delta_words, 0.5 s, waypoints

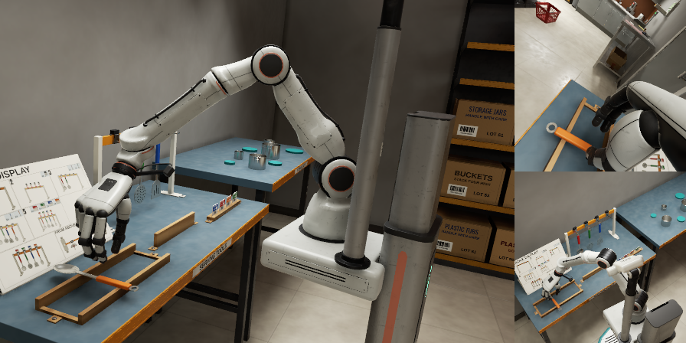R -332 483 1025, 0 100 -4, -37 -3 -93, 38, tips 21 36 176, 34 96 178, 9 96 178, -14 57 94, -30 56 84. Base. Camera 595, 2 23 97, 100 -10 0

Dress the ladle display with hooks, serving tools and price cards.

R down 40 near 4 tipaway 2 ccw 2 close 1t500501500r500500499l500500500 B500500500
